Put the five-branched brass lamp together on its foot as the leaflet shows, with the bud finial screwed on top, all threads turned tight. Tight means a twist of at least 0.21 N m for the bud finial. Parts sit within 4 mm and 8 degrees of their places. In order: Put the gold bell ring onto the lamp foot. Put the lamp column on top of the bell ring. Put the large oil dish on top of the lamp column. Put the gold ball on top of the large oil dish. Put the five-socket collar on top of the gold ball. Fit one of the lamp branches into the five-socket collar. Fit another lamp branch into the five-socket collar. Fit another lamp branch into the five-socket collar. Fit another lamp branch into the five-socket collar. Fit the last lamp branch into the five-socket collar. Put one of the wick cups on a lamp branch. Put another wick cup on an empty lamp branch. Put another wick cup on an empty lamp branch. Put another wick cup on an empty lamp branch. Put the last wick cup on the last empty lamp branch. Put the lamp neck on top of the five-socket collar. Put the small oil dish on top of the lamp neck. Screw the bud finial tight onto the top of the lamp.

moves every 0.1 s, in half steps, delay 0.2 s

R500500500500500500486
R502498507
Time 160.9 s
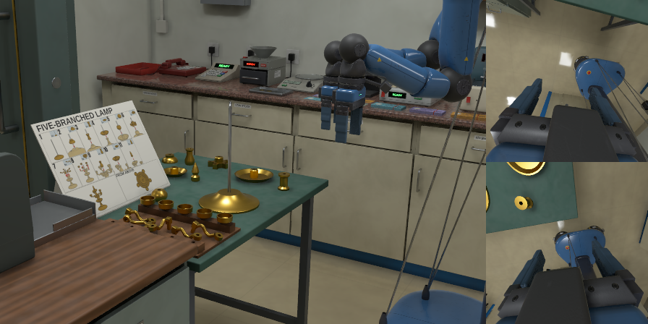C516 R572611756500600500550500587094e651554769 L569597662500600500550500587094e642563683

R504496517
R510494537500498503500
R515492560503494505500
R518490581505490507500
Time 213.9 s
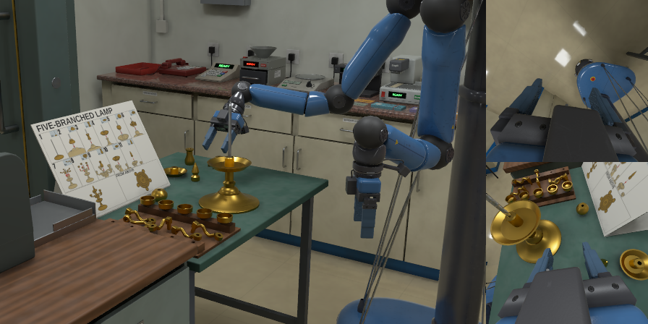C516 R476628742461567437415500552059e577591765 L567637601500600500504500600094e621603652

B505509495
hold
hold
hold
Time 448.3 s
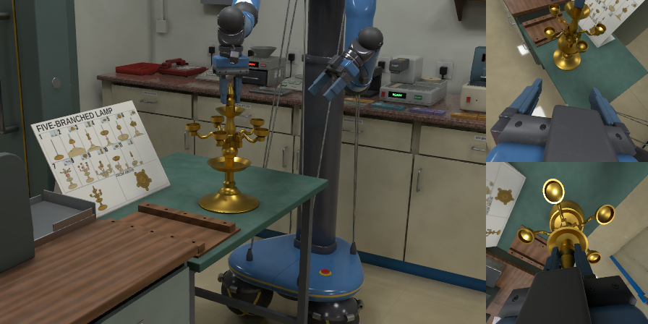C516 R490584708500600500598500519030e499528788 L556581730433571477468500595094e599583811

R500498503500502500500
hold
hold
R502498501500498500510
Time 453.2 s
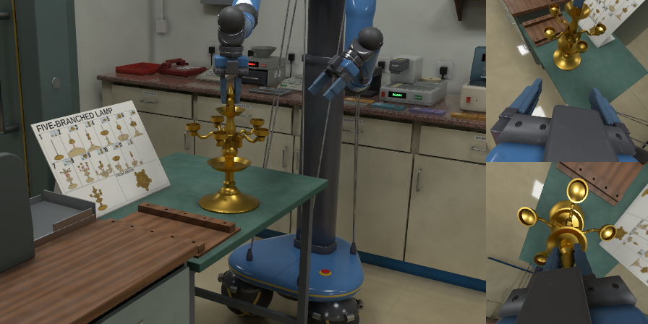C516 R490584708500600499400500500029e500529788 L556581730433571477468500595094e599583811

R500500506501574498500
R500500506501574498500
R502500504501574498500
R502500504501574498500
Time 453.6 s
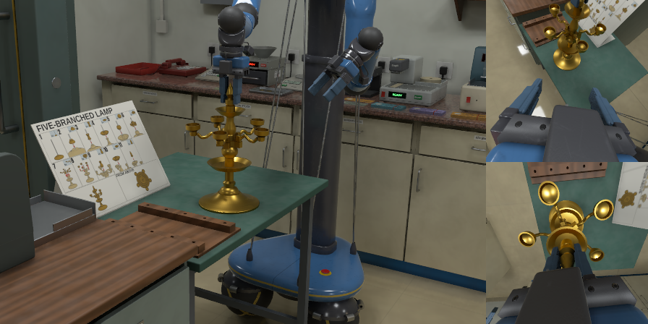C516 R491584708499600500416500553029e500528788 L556581730433571477468500595094e599583811

R502500504501574498500
R502500507500574500500
R502500507500574500500
R503500505501576498500
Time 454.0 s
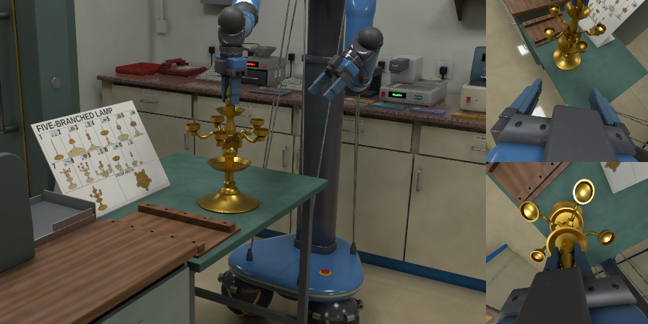C516 R491584708499600500457500590029e500528788 L556581730433571477468500595094e599583811

R503500505501576498500
R500500506501572498500
R500500506501554498500
R500500506500536500500
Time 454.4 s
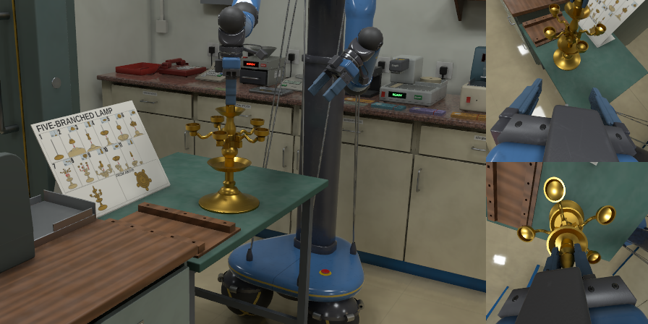C516 R491584708500600500511500599029e500528788 L556581730433571477468500595094e599583811

R500498503500484500500
hold
hold
hold
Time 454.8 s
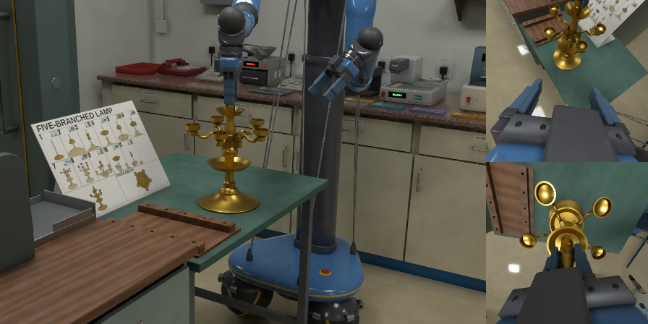C516 R491584708500600500513500599029e499528788 L556581730433571477468500595094e599583811

hold
R500498503500504500500
R500498503500510500500
R500498503500518500500
R500498503500500500500
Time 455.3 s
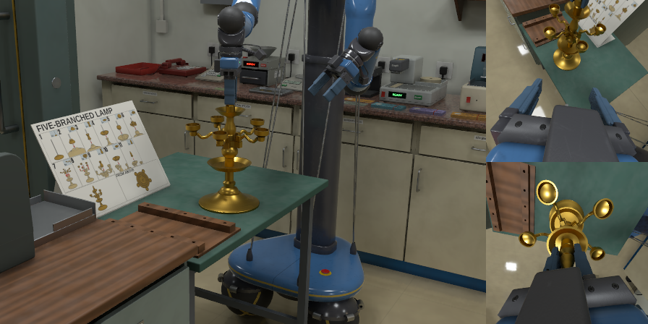C516 R491584708500600500515500599029e500528788 L556581730433571477468500595094e599583811

hold
hold
hold
hold
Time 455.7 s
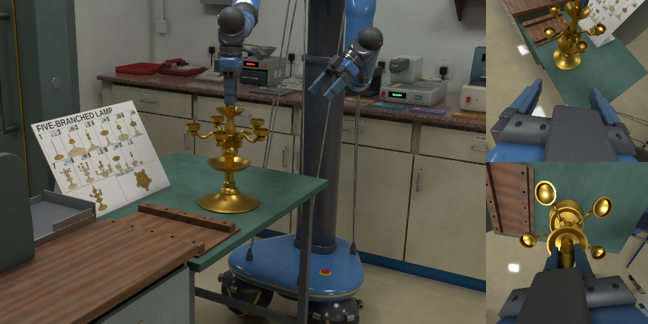C516 R491584708500600500516500599029e499528788 L556581730433571477468500595094e599583811

R500498503500498500521
hold
hold
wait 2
R501494498
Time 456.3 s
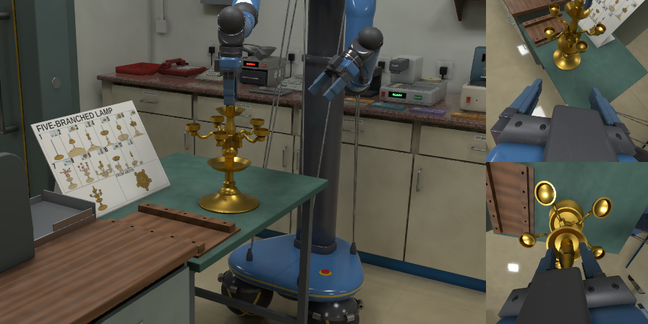C516 R491583708500600500516500599050e499528788 L556581730433571477468500595094e599583811

R500488497
R500474500
R499462502500500500540
R500458506494500500540
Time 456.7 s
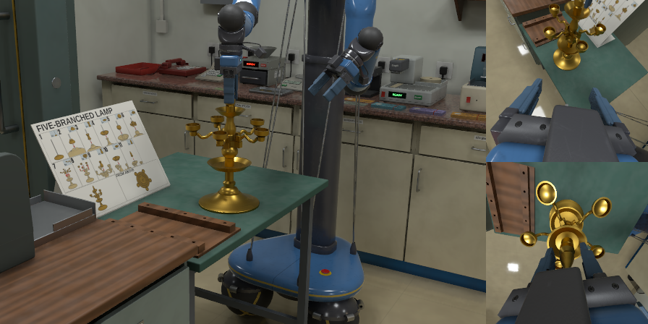C516 R491581708500600499516500599050e499528788 L556581730433571477468500595094e599583811

R502458510489500501540
R502460520483500501540
R502458528477500502540
R503466539473500504534
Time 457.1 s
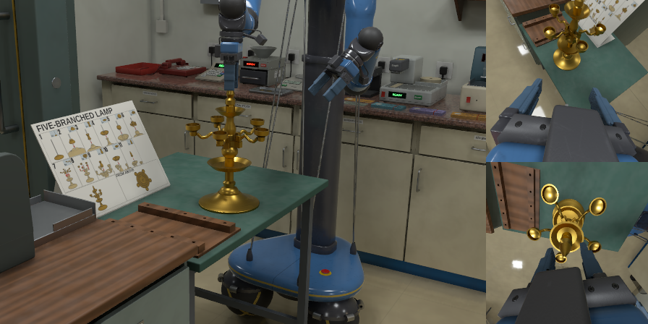C516 R491571710499600491515509598060e500536791 L556581730433571477468500595094e599583811

R505472546471500504500
R507486553471500504500
R506498558469500503500
R506510560468500504500
